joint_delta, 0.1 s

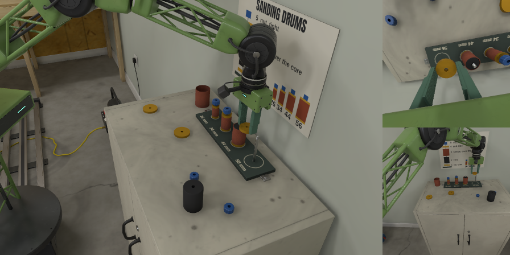R joints 4 53 56 0 71 -42, 1086 -71 130, 0 0 -100, -61 79 -1, 42. Torso joints 618. Base. Camera 1049 -810 656, -13 80 -59, 98 17 1

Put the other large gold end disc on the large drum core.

R475486532503483554492 B500500500
